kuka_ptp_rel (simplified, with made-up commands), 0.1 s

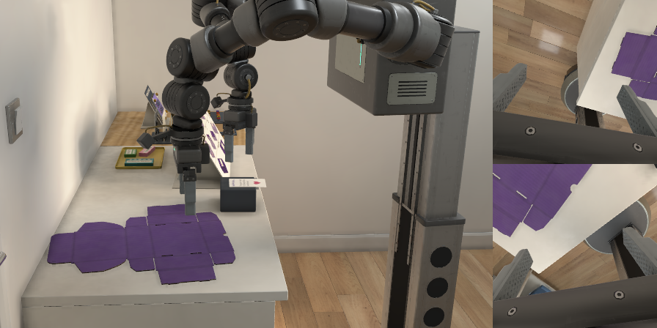R joints 96 17 -114 126 -63 -11 -128, 389 -106 242, 2 10 -99, -60 -80 -9, 110. L joints 107 28 -131 92 -57 14 152, 567 281 271, 0 0 -100, 0 -100 0, 110. Torso joints 903. Base. Camera 680 1500 745, -18 -93 -31, -98 18 1

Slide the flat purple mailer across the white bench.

R: PTP_REL {A1 -0.84, A2 0.53, A3 0.78, A4 -1.42, A5 0.58, A6 -0.21, A7 5.71}
L: PTP_REL {A1 -0.01, A2 -0.07, A3 0.01, A4 -0.04, A5 -0.02, A6 0.02, A7 0.04}
